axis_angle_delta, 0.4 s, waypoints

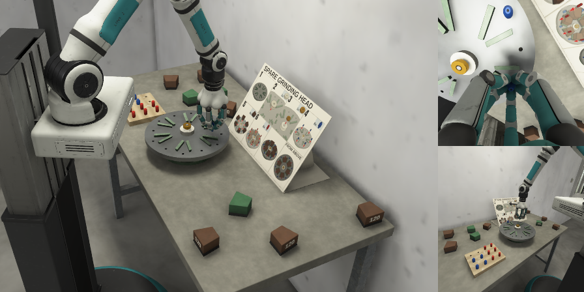R 399 337 142, 0 1 -100, 38 -93 -1, 10, tips 0 -13 146, 13 -4 147, 8 11 146, -7 11 147, -12 -4 146. Base. Camera 475 -1098 1082, -3 81 -58, 100 5 2

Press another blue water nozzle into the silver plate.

position: 2.1 -2.5 -1.8; rotation: -0.68 -0.70 -0.20 0.4; gripper: 0.0; thumb: 0.0 1.2 -0.7; index: -2.0 0.7 -1.4; middle: -1.1 -1.5 -1.1; ring: 1.3 -1.8 -1.4; little: 1.9 0.6 -1.2
base: 0.0 0.0 0.0
